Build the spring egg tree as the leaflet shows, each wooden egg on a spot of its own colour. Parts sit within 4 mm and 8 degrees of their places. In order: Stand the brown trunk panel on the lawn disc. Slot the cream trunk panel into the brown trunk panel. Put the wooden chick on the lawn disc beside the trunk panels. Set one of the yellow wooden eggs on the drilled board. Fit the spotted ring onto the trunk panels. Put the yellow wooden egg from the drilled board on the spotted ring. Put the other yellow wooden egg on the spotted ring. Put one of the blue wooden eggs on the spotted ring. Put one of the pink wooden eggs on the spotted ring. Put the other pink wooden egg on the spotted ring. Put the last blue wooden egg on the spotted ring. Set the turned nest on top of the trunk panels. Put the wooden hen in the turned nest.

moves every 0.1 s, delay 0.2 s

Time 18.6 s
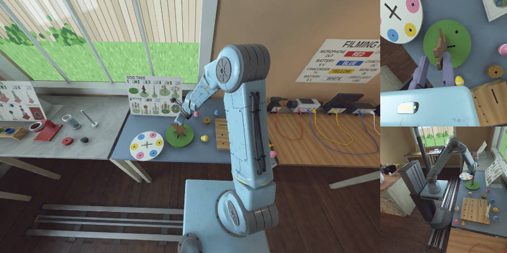C552 R479648376454587519537499593030e527541323 E502553

R512480502504491495500
R520487505506484491500
R528492507508478488500
R532495507508476488500
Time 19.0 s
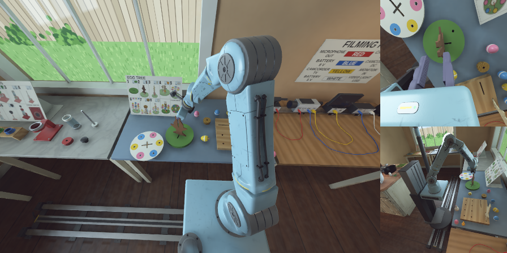C552 R483637377457588519527493596030e526535314 E502553

R534496507508475488500
R534497507507474487500
R533497507506474487500
R533498507505474488500
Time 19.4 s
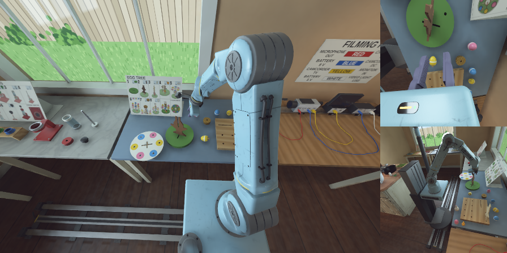C552 R497635380468593516487479597030e530534313 E502553

R533499507505474488500
R534499507504473488500
R533499506503473488500
R533499507502474489500
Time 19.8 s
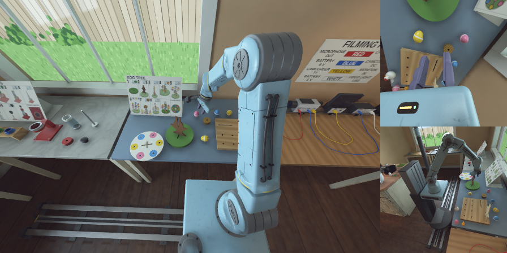C552 R512634383480597513446478581030e534534314 E502553

R534499507501473489500
R534500507500473489500
R534500507500473489500
R534500507499472489500
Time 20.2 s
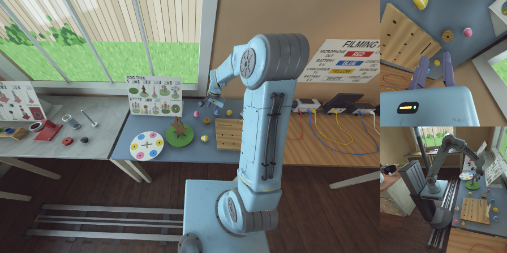C552 R527634386492599510415488551030e539535315 E502553

R534500507498472489500
R533500506497473490500
R533500507496473490500
R534500507495472490500
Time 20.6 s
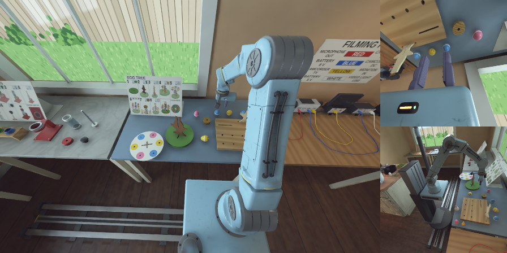C552 R542634389505600508401504511030e543536318 E502553

R534501507494472490500
R533501506494473491500
R533501507493473491500
R534502507492474491500
